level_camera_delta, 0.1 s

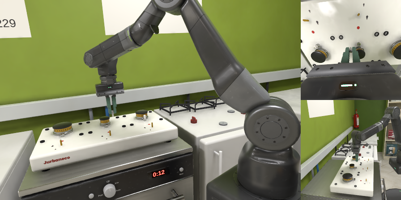R -179 225 811, 1 100 0, -93 1 -36, 9. Base. Camera 1215, -1 23 97, 100 7 0

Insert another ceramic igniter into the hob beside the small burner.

R470515492500500501491 B500500500
